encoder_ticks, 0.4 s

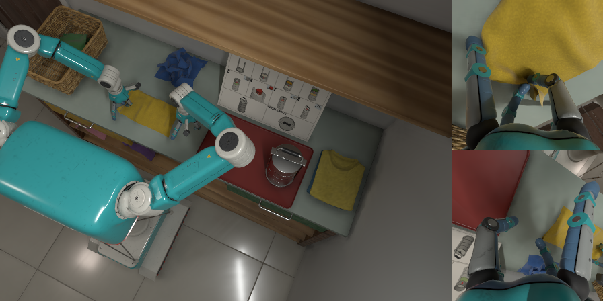R joints 107 67 -100 119 104 -70 -2, 404 -225 128, 1 0 -100, 34 94 0, 44, tips 0 -29 123, 92 0 112, 0 29 124, -93 0 111. L joints 105 38 -113 105 -79 53 -13, 416 113 10, -1 0 -100, -5 -100 0, 0, tips 0 8 121, 85 0 117, 0 -3 117, -80 0 120. Torso joints 379. Base. Camera -44 -583 1330, 31 14 -94, 40 -92 0
3267,2810,906,3402,3236,1249,2022,44,0,-29,123,92,0,112,0,29,124,-93,0,111,3247,2478,763,3245,1146,2646,1900,0,0,8,121,85,0,117,0,-3,117,-80,0,120,379,0,0,2048

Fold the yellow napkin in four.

3267,2810,906,3402,3237,1249,2021,44,0,-29,124,96,0,109,0,29,124,-95,0,109,3246,2466,766,3238,1147,2647,1906,0,0,-14,104,86,0,117,0,22,96,-76,0,122,379,0,0,2048
